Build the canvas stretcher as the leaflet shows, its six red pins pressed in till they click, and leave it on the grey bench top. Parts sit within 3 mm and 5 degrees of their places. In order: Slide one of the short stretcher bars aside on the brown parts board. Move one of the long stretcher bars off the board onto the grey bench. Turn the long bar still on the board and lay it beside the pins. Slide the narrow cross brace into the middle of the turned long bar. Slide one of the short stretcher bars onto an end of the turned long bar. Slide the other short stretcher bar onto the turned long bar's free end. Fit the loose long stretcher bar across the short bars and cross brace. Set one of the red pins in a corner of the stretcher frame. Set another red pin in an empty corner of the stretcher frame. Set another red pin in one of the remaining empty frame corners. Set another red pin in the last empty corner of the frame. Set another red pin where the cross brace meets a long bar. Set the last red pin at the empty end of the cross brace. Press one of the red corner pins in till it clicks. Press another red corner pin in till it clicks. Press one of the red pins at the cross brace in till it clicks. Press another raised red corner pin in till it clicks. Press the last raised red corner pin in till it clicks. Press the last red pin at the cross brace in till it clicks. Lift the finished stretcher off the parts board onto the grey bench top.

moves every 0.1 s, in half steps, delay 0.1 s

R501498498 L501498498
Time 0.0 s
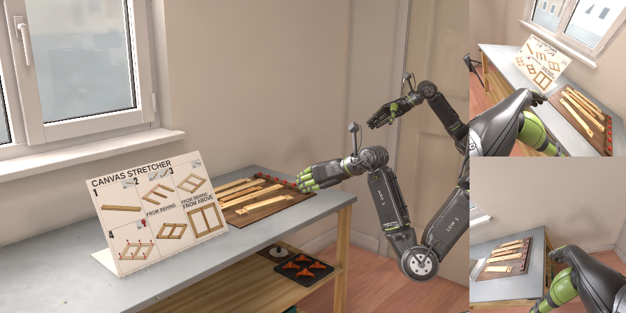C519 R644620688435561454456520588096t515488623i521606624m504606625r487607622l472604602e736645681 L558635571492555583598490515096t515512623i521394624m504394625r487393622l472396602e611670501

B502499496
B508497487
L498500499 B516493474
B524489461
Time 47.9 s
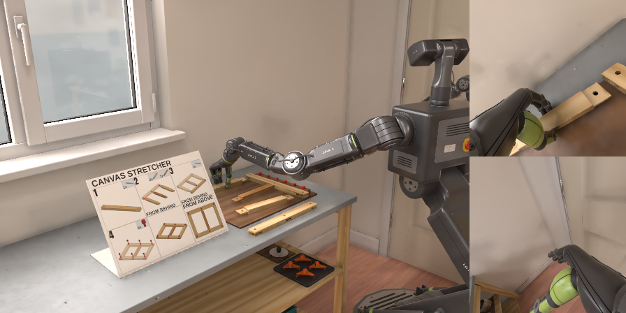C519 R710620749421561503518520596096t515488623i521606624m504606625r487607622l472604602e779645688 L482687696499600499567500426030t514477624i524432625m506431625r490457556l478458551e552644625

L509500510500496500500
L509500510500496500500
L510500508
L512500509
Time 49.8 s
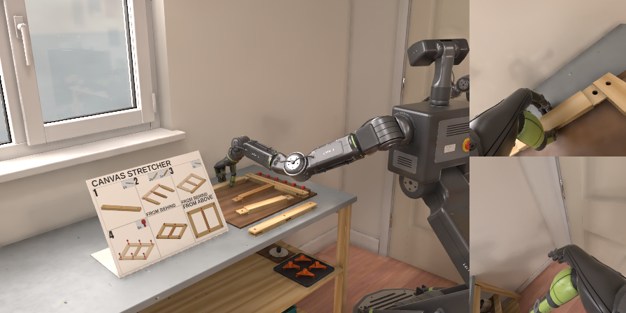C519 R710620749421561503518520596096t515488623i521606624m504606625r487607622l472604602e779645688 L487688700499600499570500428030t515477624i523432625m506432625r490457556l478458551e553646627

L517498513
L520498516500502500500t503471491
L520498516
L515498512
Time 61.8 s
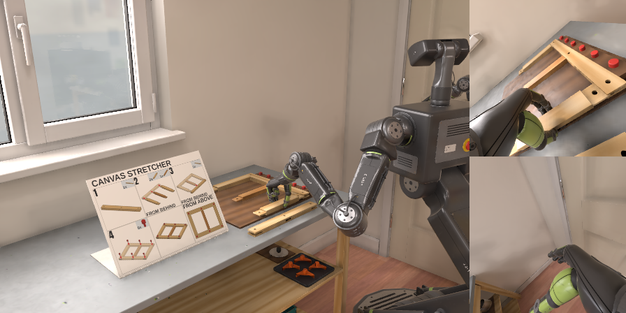C519 R710620748420561503518520596096t515488623i521606624m504606625r487607622l472604602e779645688 L537687643499600499569500427030t515477624i524432626m506431625r490457556l478458551e584668562

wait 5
L502502505
L505500508
L512500513
L517500517
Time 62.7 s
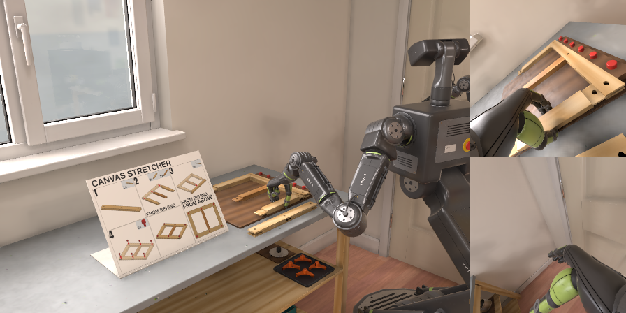C519 R710620748420561503518520596096t515488623i521606624m504606625r487607622l472604602e779645688 L538687644499600499569500427030t515477624i524432626m506432625r490457556l478458551e584668563

L519500518
L517500517500502500500
L512500513
L507500509
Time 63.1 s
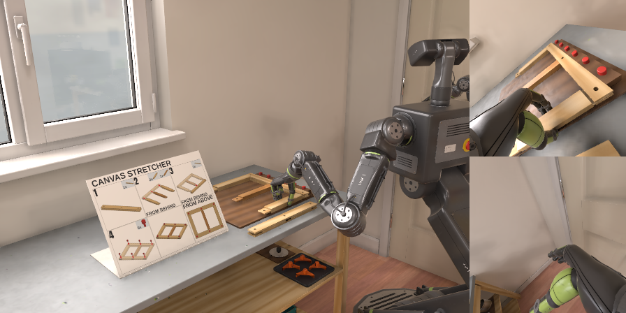C519 R710620748420561503518520596096t515488623i521606624m504606625r487607622l472604602e779645688 L542687648499600499568500427030t516477624i524432626m506432625r490457556l478458551e583669565

L504500506
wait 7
L502500501
hold
L502500501500498500500
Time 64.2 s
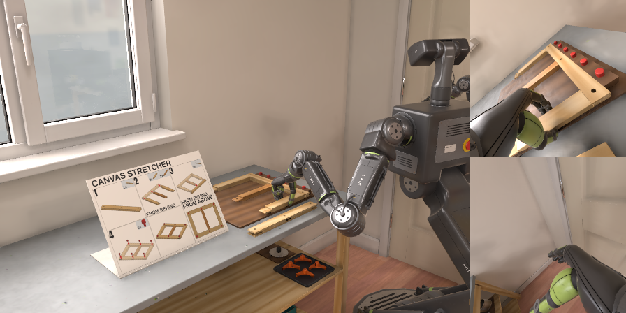C519 R710620748421561503518520596096t515488623i521606624m504606625r487607622l472604602e779645688 L543687648499600499568500427030t515477624i524432626m506432625r490457556l478458551e583669565

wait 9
Lt502485497i499509498m500507498
Lt499500500i500501500m500501500
Lt500502500i500498500m500498500
Lt500504500i500496500m500496500
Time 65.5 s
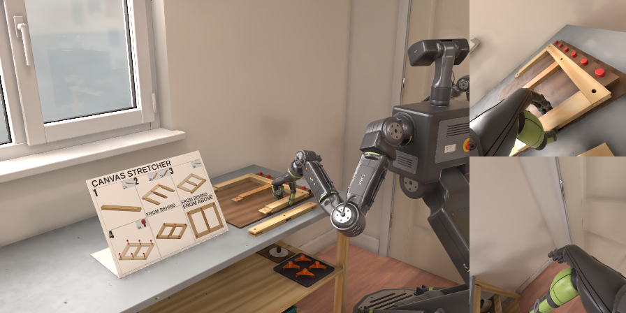C519 R710620748421561503518520596096t515488623i521606624m504606625r487607622l472604602e779645688 L543687648499600500569501427032t514479624i524431626m506431625r490457556l478458551e583670565

Lt501507500i500490500m500491500r500501502l500501501
Lm500492500r500503503l501502505
Lt500503500i500495499m500496500r500501505l500501503
Lr500501503l501501506
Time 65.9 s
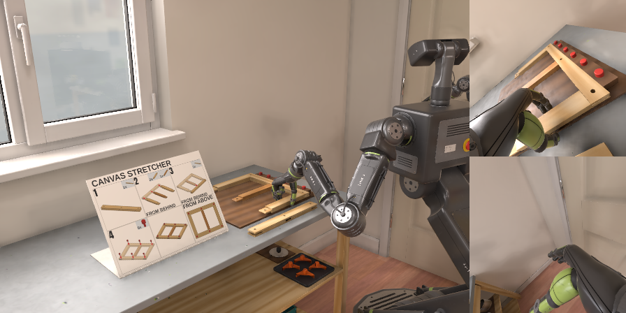C519 R710620749420561503518520596096t515488623i521606624m504606625r487607622l472604602e779645688 L543687648499600499569500427047t515485624i524422626m506422625r490459558l478460554e583670565

L498496499t500499500i500501500r500500502l500501504
L498486499r500500502
L497470492r500500502l500501502
L493456480r500500502
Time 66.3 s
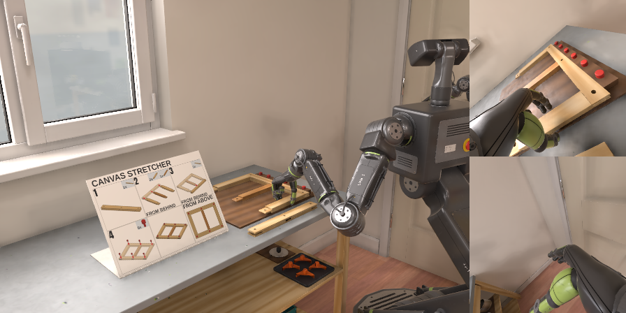C519 R710620749420561503518520596096t515488623i521606624m504606625r487607622l472604602e779645688 L543685648499600499569500427046t515484624i524423626m506423625r490459562l478461558e583669565

L487454456r500500502
L479460430500502500500r500500502
L475474409500504500500r500500502
L472488399
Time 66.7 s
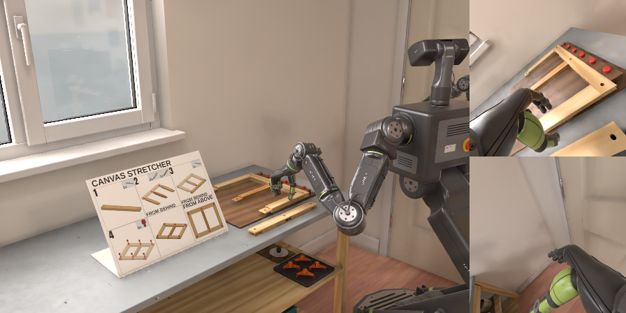C519 R710620749420561503518520596096t515488623i521606624m504606625r487607622l472604602e779645688 L540676637499600500568501427046t515484624i524423626m506423625r490459564l478461559e583666561

L473504402498502499500r500500502
L475518414498502499500
L480522435498502499500
L486518458
